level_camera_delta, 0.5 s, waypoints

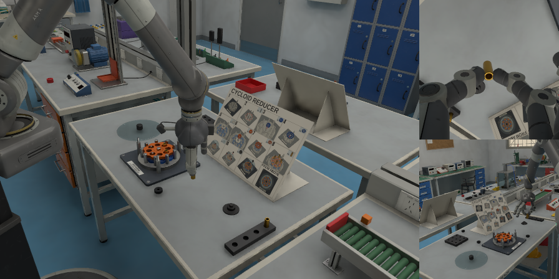R -43 571 855, 1 100 6, 4 -6 100, 9, tips 0 -18 175, 30 94 176, 0 15 177, -30 95 176. Base. Camera 722, 1 48 87, 100 -2 0

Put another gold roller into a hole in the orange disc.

R402500652500500501491t500510496i500500500m500484494r500500500 B500500500
